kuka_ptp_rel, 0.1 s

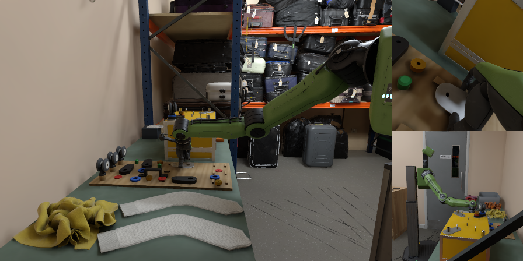R joints 29 45 50 -86 88, 432 -657 11, 0 -2 -100, -38 -92 2, 29, tips 16 16 108, 16 77 108, 6 44 67, -10 41 59. Torso joints 710. Base. Camera 702 343 391, -31 -93 -20, -95 32 0

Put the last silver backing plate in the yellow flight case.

PTP_REL {A1 0.59, A2 0.18, A3 0.03, A4 -1.08, A5 -0.93}
GRIP(14.5)
SET_middle({middle_x 0.0, middle_y 0.0, middle_z -0.9})
